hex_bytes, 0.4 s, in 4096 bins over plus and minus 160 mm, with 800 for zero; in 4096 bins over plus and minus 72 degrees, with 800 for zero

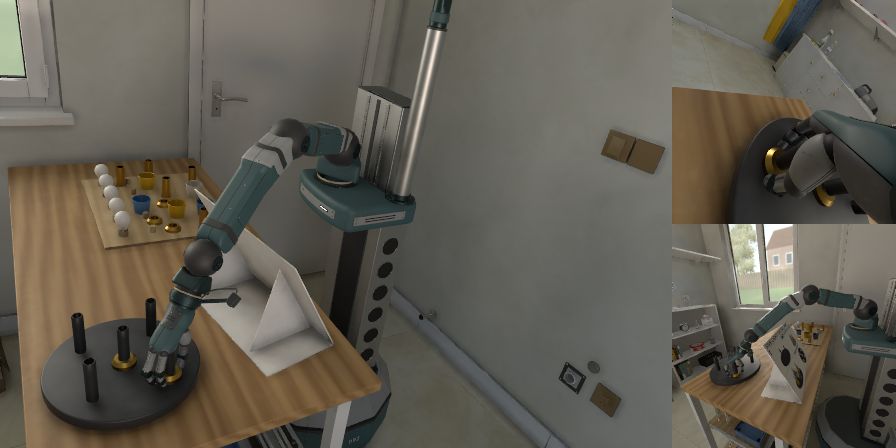R -226 755 767, 0 100 0, -43 0 -90, 40, tips 15 18 124, 21 73 125, 4 74 125. Base. Camera 796, 6 44 89, 99 -14 0

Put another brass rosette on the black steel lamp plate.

8008008008008008007797E96D98248078DD8197F9896809800800800
